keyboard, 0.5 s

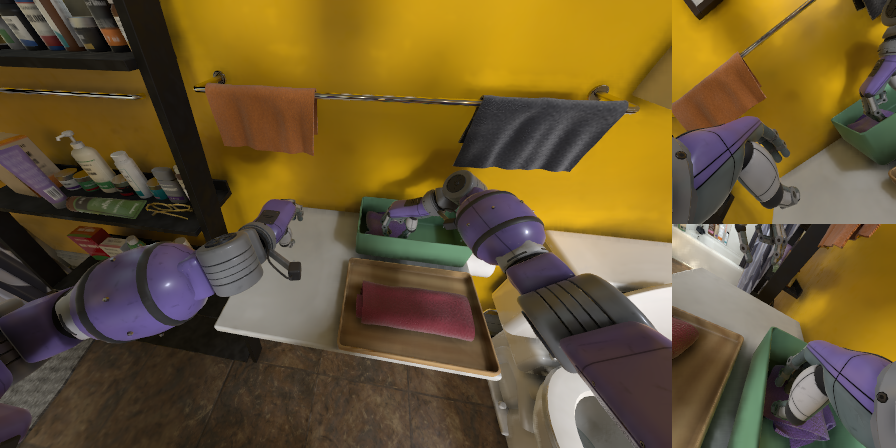R 170 478 441, -6 100 3, -89 -7 46, 20, tips 16 30 124, 25 65 126, 6 64 126, -10 40 65. L -98 374 363, 8 87 48, -14 48 -86, 44, tips 15 -17 124, 23 -76 126, 6 -76 125, -10 -40 66. Base. Head 9 45. Camera 535, 0 70 71, 100 0 0

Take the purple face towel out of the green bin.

R> a9 f5 q6 l1 z14 thumb 0 -1 0 middle 0 2 -1 ring 0 0 1 L> x1
